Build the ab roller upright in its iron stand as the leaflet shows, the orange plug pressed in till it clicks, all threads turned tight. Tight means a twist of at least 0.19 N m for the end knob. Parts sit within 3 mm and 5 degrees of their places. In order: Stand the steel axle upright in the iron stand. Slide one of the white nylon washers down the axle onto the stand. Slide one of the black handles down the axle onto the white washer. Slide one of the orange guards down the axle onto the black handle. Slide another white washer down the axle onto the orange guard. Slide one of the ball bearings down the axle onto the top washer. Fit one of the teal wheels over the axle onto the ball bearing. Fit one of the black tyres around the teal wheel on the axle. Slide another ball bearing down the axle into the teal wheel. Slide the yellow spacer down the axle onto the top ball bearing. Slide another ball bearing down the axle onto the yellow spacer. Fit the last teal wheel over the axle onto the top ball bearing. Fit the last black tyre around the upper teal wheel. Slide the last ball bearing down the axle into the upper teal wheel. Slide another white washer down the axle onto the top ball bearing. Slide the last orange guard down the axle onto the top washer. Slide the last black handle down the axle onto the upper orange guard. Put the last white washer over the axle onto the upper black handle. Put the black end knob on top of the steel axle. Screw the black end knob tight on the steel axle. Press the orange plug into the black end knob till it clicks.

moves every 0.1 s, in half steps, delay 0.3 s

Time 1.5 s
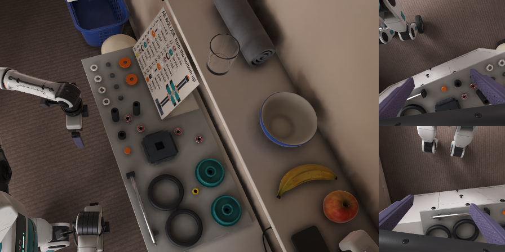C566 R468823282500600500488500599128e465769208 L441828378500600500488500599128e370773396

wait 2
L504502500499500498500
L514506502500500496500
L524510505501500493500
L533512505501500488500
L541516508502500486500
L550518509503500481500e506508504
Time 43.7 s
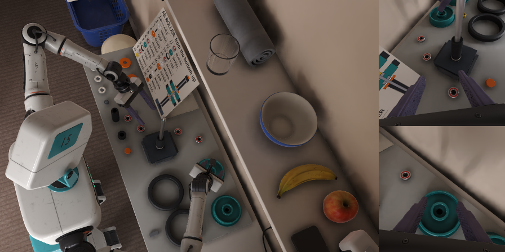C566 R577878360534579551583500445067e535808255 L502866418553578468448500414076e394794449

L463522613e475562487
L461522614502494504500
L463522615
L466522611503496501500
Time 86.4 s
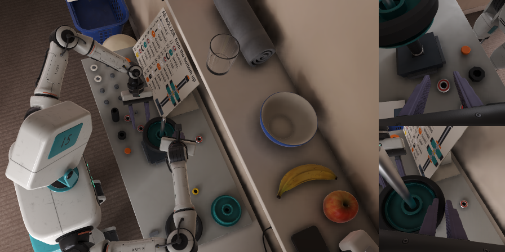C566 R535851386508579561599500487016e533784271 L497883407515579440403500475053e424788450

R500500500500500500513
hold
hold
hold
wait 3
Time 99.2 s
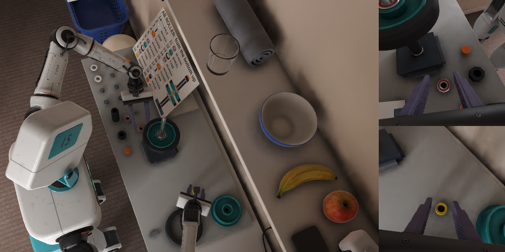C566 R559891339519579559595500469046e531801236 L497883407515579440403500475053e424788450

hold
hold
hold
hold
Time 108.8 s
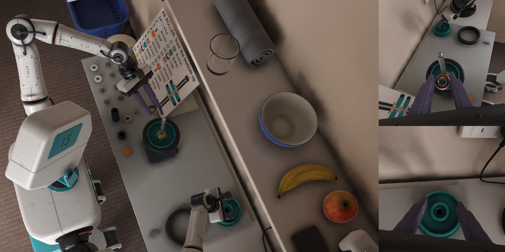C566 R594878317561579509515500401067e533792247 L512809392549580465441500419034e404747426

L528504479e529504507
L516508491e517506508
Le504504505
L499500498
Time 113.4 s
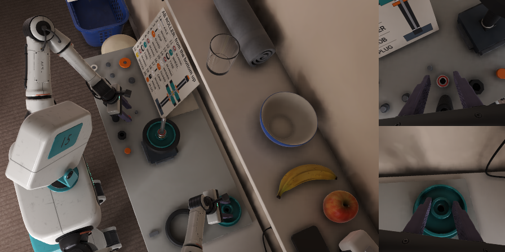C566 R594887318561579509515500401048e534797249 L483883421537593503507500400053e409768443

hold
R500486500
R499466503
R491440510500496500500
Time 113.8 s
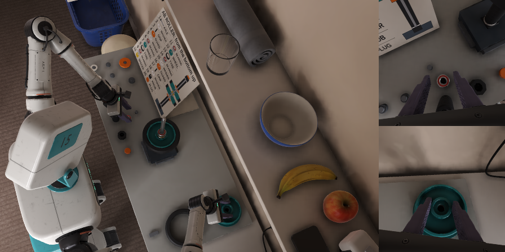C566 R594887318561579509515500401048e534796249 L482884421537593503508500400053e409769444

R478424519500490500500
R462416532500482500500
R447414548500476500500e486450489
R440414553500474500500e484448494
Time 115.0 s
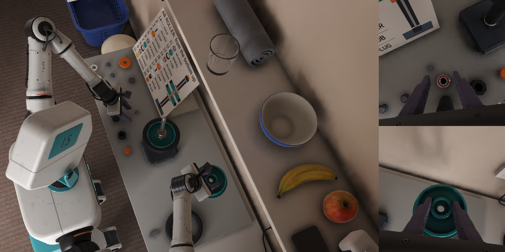C566 R566838342551579533555499417048e526771245 L483884421537593503507500400053e409769444

R437416556502472499500
R436420557502472499500
R436420557500472500500
R432424563500470500500
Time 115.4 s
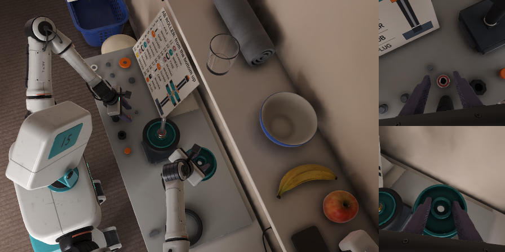C566 R551819354543579544572500430048e523764249 L483884421537593503508500400053e409769444

R427432567502466499500
R421450573502456499500
R418466576500450500500
R427484576501452502500e505508557
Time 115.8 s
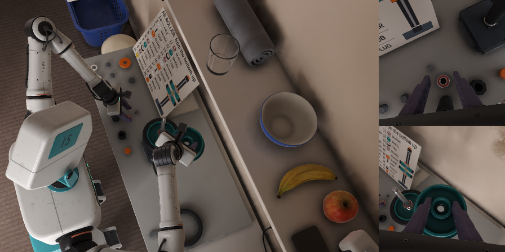C566 R534802369529579554588500453048e521759257 L482884421537593503507500400053e409769444

R440500573503460501500
R466510557502474499500
R488516538502490499500
R499512518
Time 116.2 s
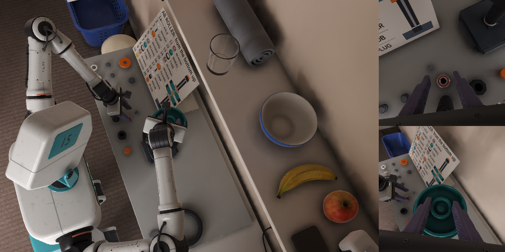C566 R520799384511579560598500482048e522761270 L482884421537593503508500400053e409769444

hold
R501498497500500500500
hold
R500500500
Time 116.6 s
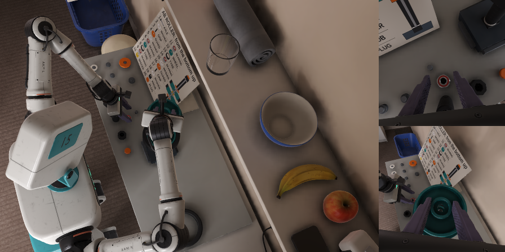C566 R518801389508579561599500487048e522763274 L483884421537593503507500400053e409769444

hold
hold
R500510500
R500520500
R500528500
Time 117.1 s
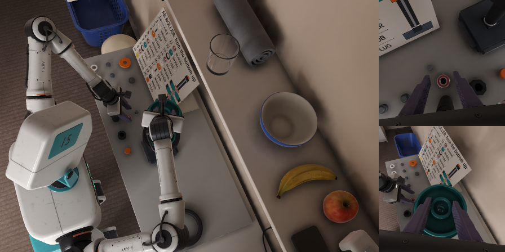C566 R518801389508579561599500487048e522763274 L483884421537593503507500400053e409769444

R500530500
R500532500
R499536498
R500550500
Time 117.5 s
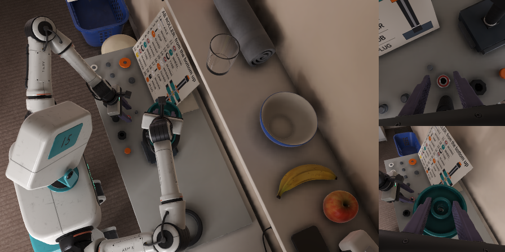C566 R518808389508579561599500487048e523764274 L482884421537593503507500400053e409769444

R500572500
R502592499
R501598497
R499584498e511524504
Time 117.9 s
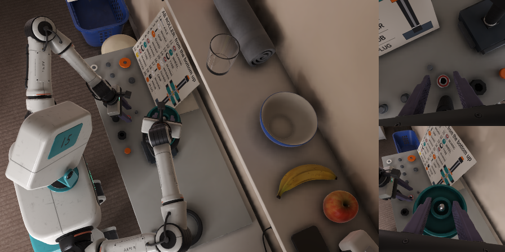C566 R518822389508579561599500487048e526768274 L482884421537593503507500400053e409769444

R498562501
R498542501 L500500500
R499528498
R499514498
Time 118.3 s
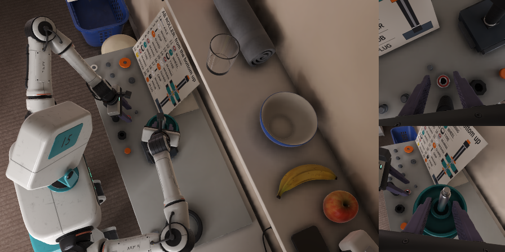C566 R518837389508579561599500487048e529774275 L483884421537593503507500400053e409769444

hold
R500500500
hold
R500500500500500500513
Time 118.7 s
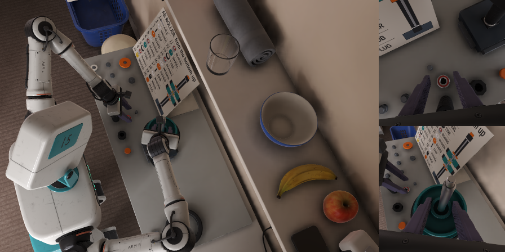C566 R518841389508579561599500487048e529776275 L483884421537593503507500400053e409769444

hold
hold
hold
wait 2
R499488487
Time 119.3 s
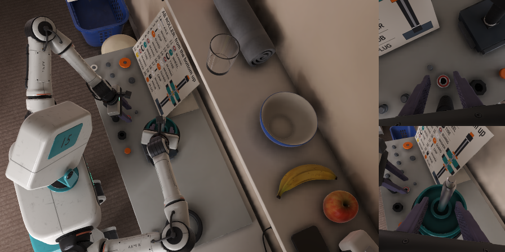C566 R518841389508579561599500487061e529776275 L483884421537593503507500400053e409769444

R497472473
R495456454
R497452438500500500474
R499480419500498500500
R507516407500496500500e499512404
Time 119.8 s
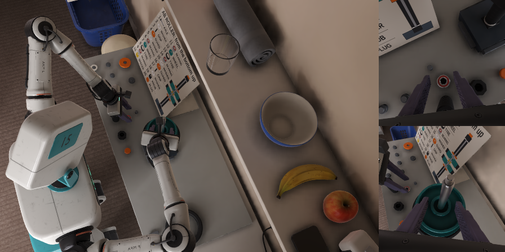C566 R518837385509579561599500486061e529773269 L483884421537593503507500400053e409769444

R513542400498496501500
R515554397498496501500
R515562397498496501500
R514562398498496501500
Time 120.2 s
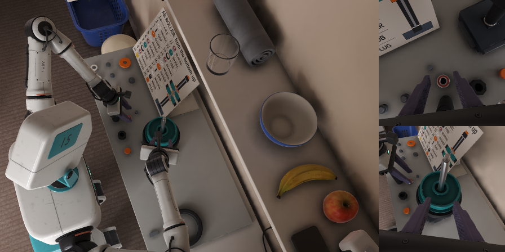C566 R519835366508578562599499488035e528776249 L483884421537593503507500400053e409769444

R514560398498496501500e463550396
R515560397498496501500e450550397
R515558397498496501500e440552404
R514560398498496501500e430550411
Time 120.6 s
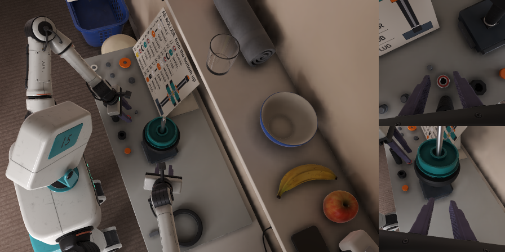C566 R522848344506578562600500491035e523788225 L483884421537593503507500400053e409769444

R514558398498496501500
R514558399498494501500
R515562406
R512564418497496499500
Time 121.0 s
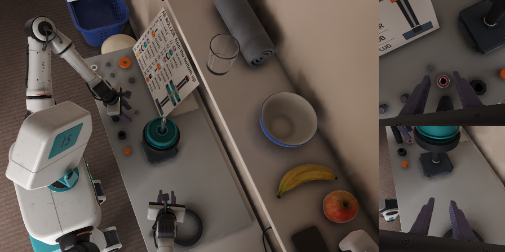C566 R526861321504578562600500494035e507799204 L483884421537593503507500400053e409769443

R509556450
R504544481
R502524495
hold
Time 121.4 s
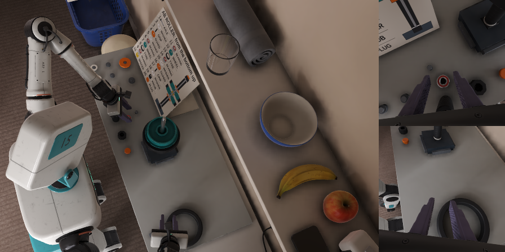C566 R528874302502579562600500497035e494806194 L483884421537593503507500400053e409769443

hold
R500500500
R501502502
R501510502
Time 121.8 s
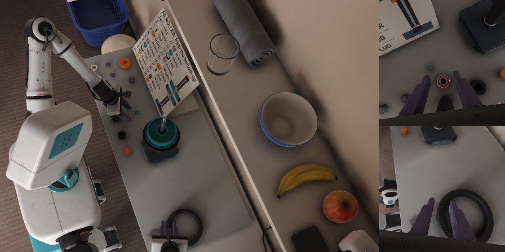C566 R529879301502579561600500497035e494806195 L483884421537593503507500400053e409769443

R500520500
R500532500
R500540500
R498534501
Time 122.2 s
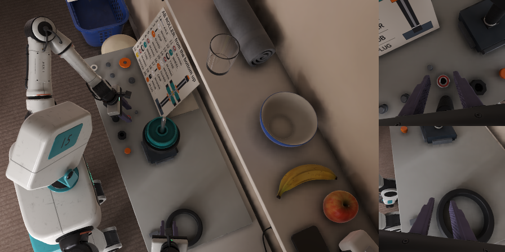C566 R529881301502579561600500497035e495806195 L483884421537593503507500400053e409769443

R500520500501500502465
R502510499
hold
hold
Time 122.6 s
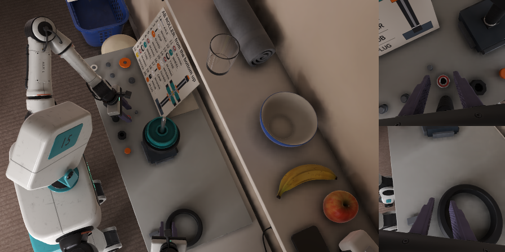C566 R529888301502579561600500497035e498807196 L483884421537593503507500400053e409769443

hold
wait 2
R498484501
R498466501
R497444508
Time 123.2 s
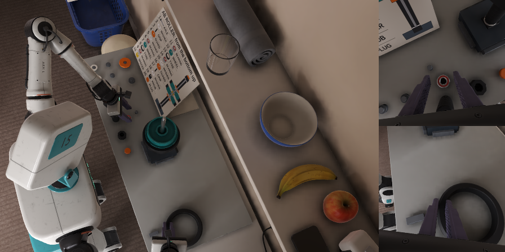C566 R529889301501579562600501497016e498807197 L483884421537593503507500400053e409769443

R494428520
R485418540499502498500
R479412555e528476518
R477410563502502499500e541464528
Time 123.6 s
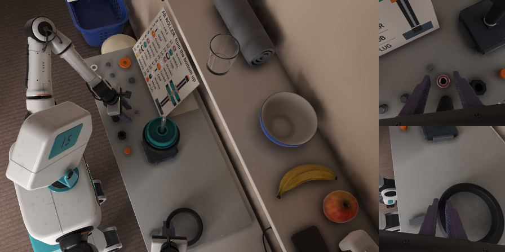C566 R528879302501579561600501497016e496806195 L483884421537593503507500400053e409769443

R477410563e546462534
R476412563502502499500e548460540
R476414565502504499500e550452548
R475414568e548442559
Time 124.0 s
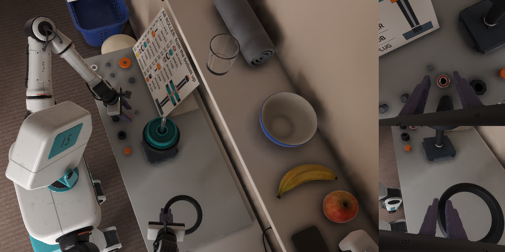C566 R524860314503579561600500495016e504799201 L483884421537593503507500400053e409769444

R476414570502502499500e544436564
R477416571502504499500e538432571
R477418571502504499500e528430573
R476418574502504499500
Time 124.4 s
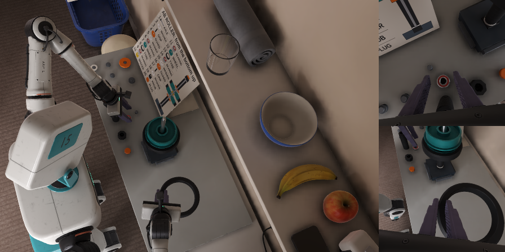C566 R518839330505579561600500492016e515786214 L483884421537593503508500400053e409769444

R476418574502504499500
R475418572502504499500
R477420571502504499500
R478420573502504499500
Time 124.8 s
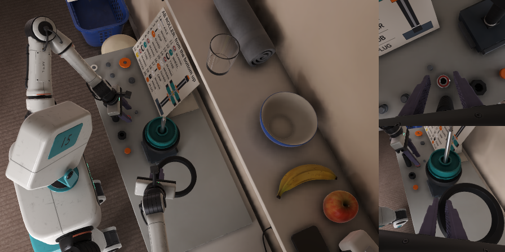C566 R513823344506579561599500489016e520771231 L483884421537593503508500400053e409769444

R477422576502504499500e482442578
R477432582
R478450593502502499500
R481478600502500499500
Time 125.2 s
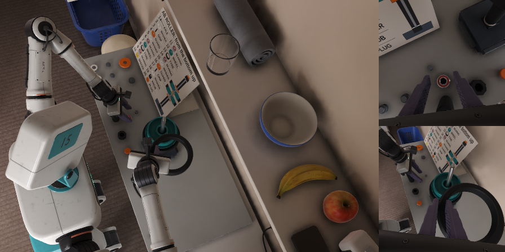C566 R507805360508579560599500486016e518758249 L483884421537593503508501400053e409769444

R486506601
R490540581502498499500
R494568555502498499500
R499588527e509516525
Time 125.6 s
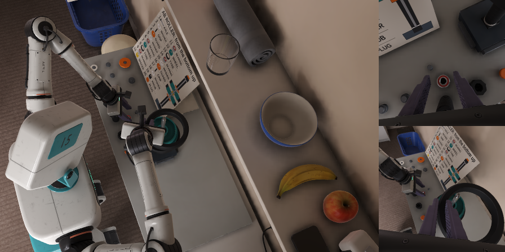C566 R502797381508579560599500485016e515753271 L483884421537593503508500400053e409769444

R502600505e511516510
R501600497e512518508
R501594497e512518512
R501572497e508514512
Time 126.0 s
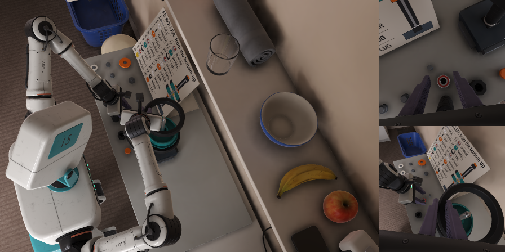C566 R501816392508579561599500486016e517756279 L483884421537593503507500400053e409769444

R499546498e504508509
R499522498
hold
hold
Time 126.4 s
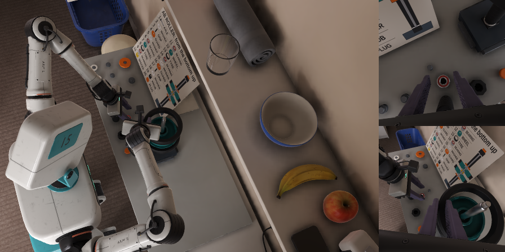C566 R501831392508579561599501486016e519759281 L483884421537593503507500400053e409769444

hold
R500508500
R499518498
R499522498
R500520500
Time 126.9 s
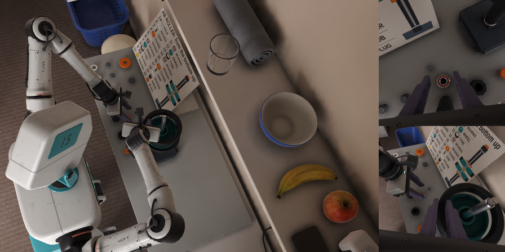C566 R501833392508579561599500486016e519760282 L483884421537593503507500400053e409769444

R500520500
R499518498501500497500
hold
R500500500
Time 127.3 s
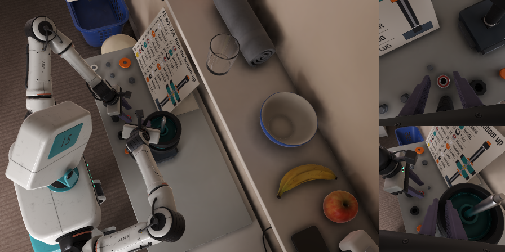C566 R501838391508579561599501486016e519761283 L483884421537593503507500400053e409769444

hold
hold
R500500500500500500513
hold
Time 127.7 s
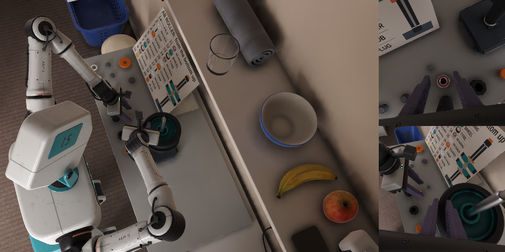C566 R501839391509579561599500486016e519761283 L483884421537593503507500400053e409769444

hold
hold
hold
hold
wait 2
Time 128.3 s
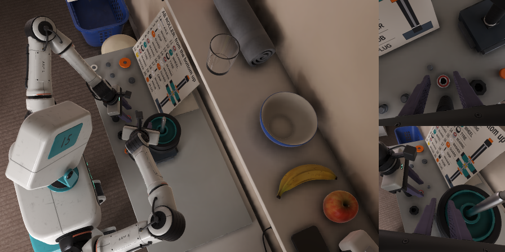C566 R501839391509579561599500486029e519761283 L483884421537593503507500400053e409769444

R500488489 L500508500
R498472475 L500520500
R494456457 L502530499
R495450439498498501500 L500536500
R503466418492498501500 L500530500
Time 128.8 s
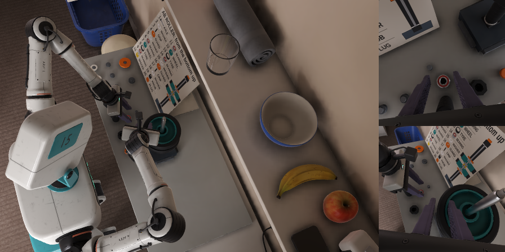C566 R501835388509579561599500486029e519760280 L483887421537593503507500400053e409772445

R513492400486498502500e504498415 L500520500500500500460
R525526399484500503500e508512424 L500510500500500500460
R537556407482500504500e515528434 L500504500500500500460
R546572422492500501500
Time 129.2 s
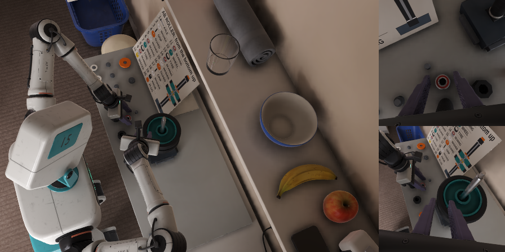C566 R502830369508582556599499487029e520757263 L483892421537593503507500400053e411779448

R546572440504502500500 L500500500500500500460
R534550463514502498500 L500500500500500500490
R521524482518500496500 L500500500500500500490
R508508492512500497500 L500500500500500500490
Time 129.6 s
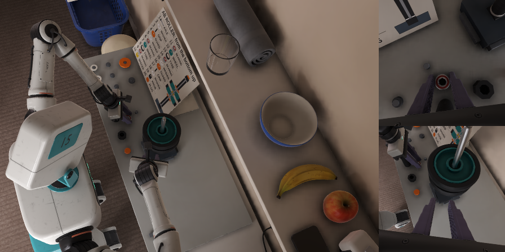C566 R512844354507583555599500487029e523766248 L483893421537593503507500400034e411779448

R501502497
hold
hold
hold
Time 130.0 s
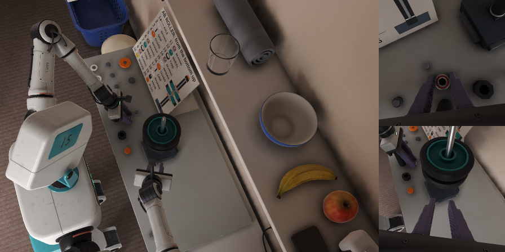C566 R514846352509579561599500487029e524771241 L483893421537593503507500400034e411779448

hold
L500482500e497480493
L500462500e493458485
L506438493500504500500e498432470
L511420484500510500500e503408453
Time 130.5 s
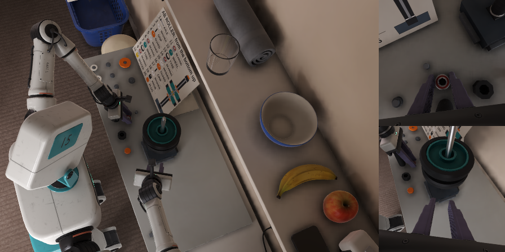C566 R514846352509579561599500487029e524771241 L483892421537593503507500400034e410778447

L517406475500518500500e498404442
L524396465500524500500e473438455
L529394461500524500500e459476477
L530394460498526501500
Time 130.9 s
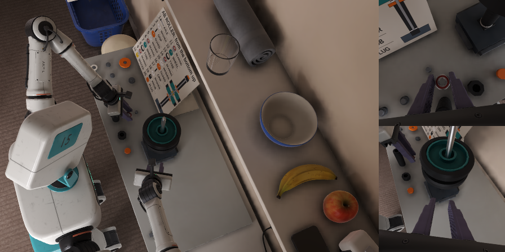C566 R514846352509579561599500487029e524770241 L485874418538593500500500400034e409760438

L532394459498526501500
L535394460498524501500
L540396462498520501500
L543398463500520500500
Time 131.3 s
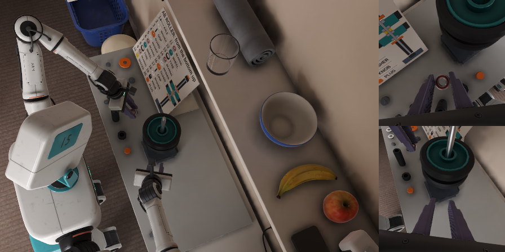C566 R513846352509579561599500487029e524771241 L491854411537593494483501401034e402756435

L546400462500520500500
L549402458497520499500
L554406454497522499500e554486489
L556412453499524498500e566498497
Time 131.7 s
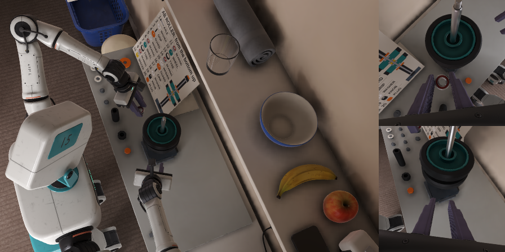C566 R514846352509579561599500486029e524771241 L499831402535593489467501405034e407752431

L556428453500522500500e574508500
L554448459500516500500e572508494
L545480469499510498500e556510497
L532506479e538514503
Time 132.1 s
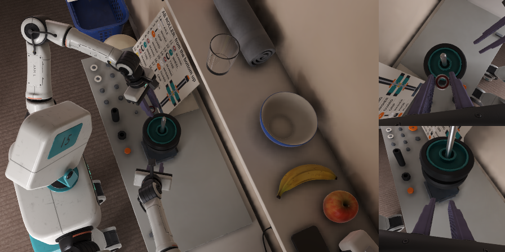C566 R514846352509579561599499486029e524771241 L511810392533593482452500412034e421750429

L517510488e519510504
L505504498
R500500500
hold
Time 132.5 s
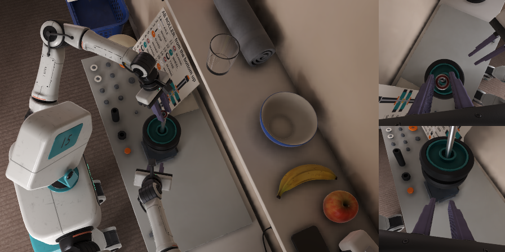C566 R514846352509579561599499487029e524771241 L520807386531593480446500416034e430752429

L500502500
L500512500
L500522500
L500528500
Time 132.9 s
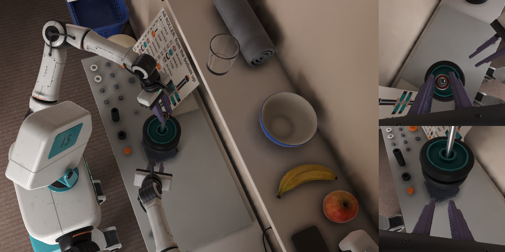C566 R514846352509579561599500487029e524771241 L520807386532593480446500416034e430752429

L500532500
L500542500
L498554501
L500576500
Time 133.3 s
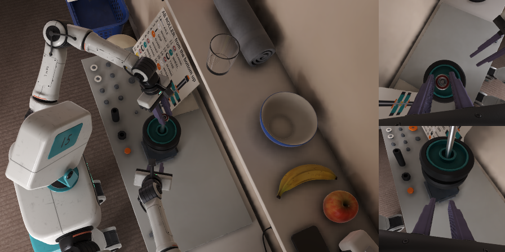C566 R514846352509579561599500487029e524771241 L520814386532593480446500416034e430754430

L500594500e514526516
L500584500
L498562501
L498542501
